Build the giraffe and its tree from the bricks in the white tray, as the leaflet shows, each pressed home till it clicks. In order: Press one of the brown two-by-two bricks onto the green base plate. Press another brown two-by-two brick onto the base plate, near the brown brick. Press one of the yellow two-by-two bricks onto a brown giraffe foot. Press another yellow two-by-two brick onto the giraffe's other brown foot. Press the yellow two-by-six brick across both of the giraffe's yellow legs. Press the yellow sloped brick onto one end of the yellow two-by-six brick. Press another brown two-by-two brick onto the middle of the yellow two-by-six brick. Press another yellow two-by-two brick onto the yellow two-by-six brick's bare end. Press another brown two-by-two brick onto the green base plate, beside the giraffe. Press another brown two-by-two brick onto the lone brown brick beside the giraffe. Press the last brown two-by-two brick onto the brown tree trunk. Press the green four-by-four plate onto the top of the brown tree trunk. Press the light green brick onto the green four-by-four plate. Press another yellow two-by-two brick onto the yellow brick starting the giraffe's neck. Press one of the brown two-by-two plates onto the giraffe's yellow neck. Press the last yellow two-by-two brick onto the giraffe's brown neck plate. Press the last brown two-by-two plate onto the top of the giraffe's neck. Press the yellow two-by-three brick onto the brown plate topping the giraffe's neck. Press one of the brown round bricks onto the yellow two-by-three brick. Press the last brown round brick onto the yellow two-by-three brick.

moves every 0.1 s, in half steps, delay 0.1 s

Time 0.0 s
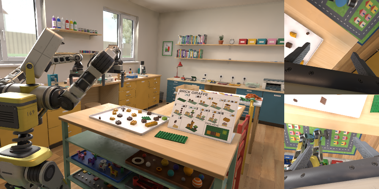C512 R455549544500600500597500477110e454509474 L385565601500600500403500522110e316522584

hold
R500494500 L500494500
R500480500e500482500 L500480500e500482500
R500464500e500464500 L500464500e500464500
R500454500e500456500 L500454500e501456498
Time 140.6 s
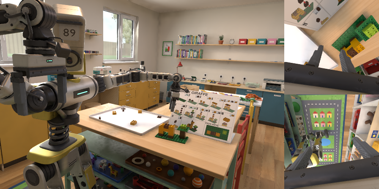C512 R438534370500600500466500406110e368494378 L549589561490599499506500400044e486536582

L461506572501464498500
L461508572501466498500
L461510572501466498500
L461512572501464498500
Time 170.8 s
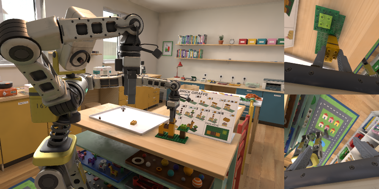C512 R489534401500600500518500402110e424494374 L548598531500600500456500410030e480539551

hold
hold
L500510500
L500504500
hold
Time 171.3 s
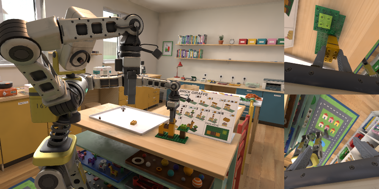C512 R489534401500600500518500402110e424494374 L548598531500600500456500410030e480540551

hold
L500502500500500500514
hold
hold
hold
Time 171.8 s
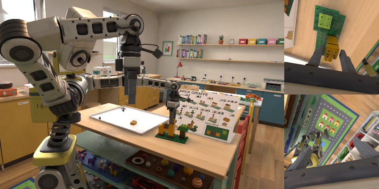C512 R489534401500600500518500402110e424494374 L549598531500600500456500410044e480540551

hold
hold
L500476500
L497448502
L488428518500496500500
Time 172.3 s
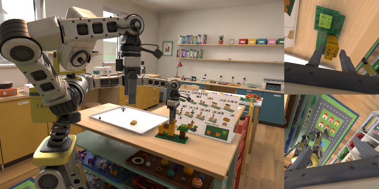C512 R489534401500600500518500402110e424494374 L549594531500600500456500410044e480539551

L476426539500492500500
L463452566499486498500
L451486582498482497500e450472609
L445510591498480497500
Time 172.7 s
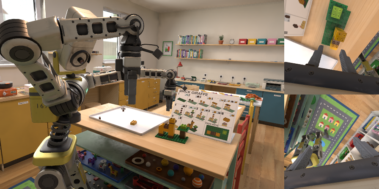C512 R489534401500600500518500402110e424494374 L542582541501600500463501407044e475530563

L445520591499478498500
L445524588499478498500
L445524588498478497500
L445522591498480497500
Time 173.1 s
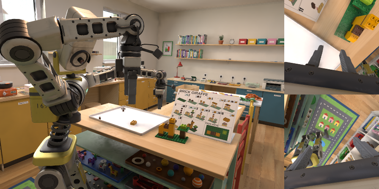C512 R489534401500600500518500402110e424494374 L530586561504600499479500402044e462529585

L446522593499480498500
L446522590500478497500
L448524589500478497500
L446522590500478497500
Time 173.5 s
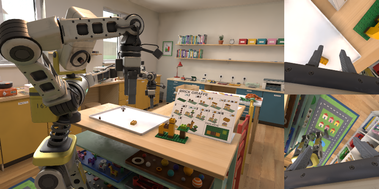C512 R489534401500600500518500402110e424494374 L518591581507600499495500400044e447532599

L446522590500480497500
L446522590500480497500e431512530
L444522590500480497500e434512525
L445520591500478497500
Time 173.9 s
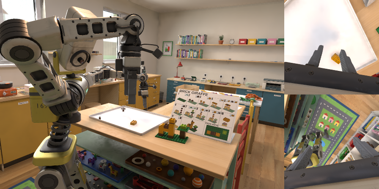C512 R489534401500600500518500402110e424494374 L506596601509600501511500401044e431536607

L446520590500478497503
L446520590502478499500
L446520593503480498500
L445520591502480496500
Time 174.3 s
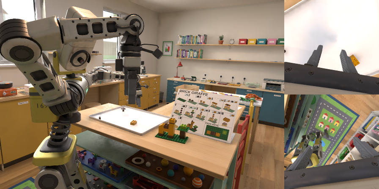C512 R489534401500600500518500402110e424494374 L494601621511599503528500404047e418540611

L445520591500478497500
L446518590500478497500
L446520590502478496500
L446520593503480498500
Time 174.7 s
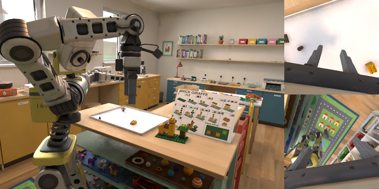C512 R489534401500600500518500402110e424494374 L482605641513599505543499410047e409543612

L445518591503480498500
L446518590503478498500
L446520590503478498500
L450522585503480498500
